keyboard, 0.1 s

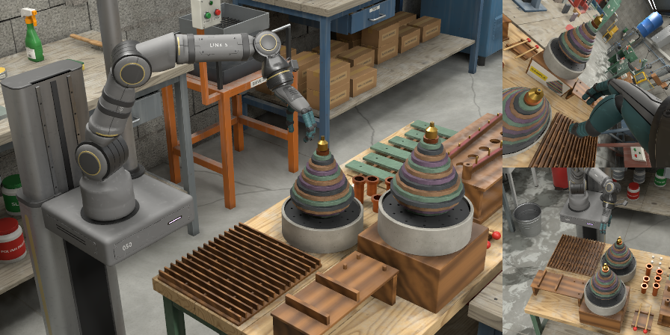R 84 778 1630, 0 100 1, 59 0 -80, 49, tips 12 8 104, 20 71 105, 5 70 105. Base. Camera 1089, -2 47 88, 100 4 0

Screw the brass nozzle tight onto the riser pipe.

> a13 r2 s10 q4
